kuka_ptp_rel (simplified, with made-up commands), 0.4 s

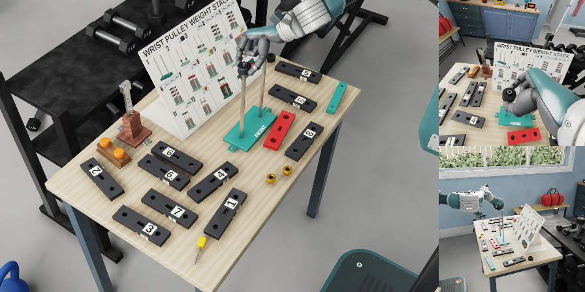R joints 86 40 -92 113 44 -63 110, 574 6 284, 12 48 -87, 97 -26 -1, 18, tips 16 23 124, 15 69 126, 6 45 63, -10 43 57, -21 41 52. Torso joints 728. Base. Camera 54 882 1108, 38 -55 -75, -82 -57 0

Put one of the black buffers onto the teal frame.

PTP_REL {A1 -8.42, A2 -1.44, A3 -4.20, A4 -3.84, A5 -11.80, A6 5.48, A7 4.76}
GRIP(3.1)
SET_thumb({thumb_x -0.4, thumb_y -1.1, thumb_z 0.5})
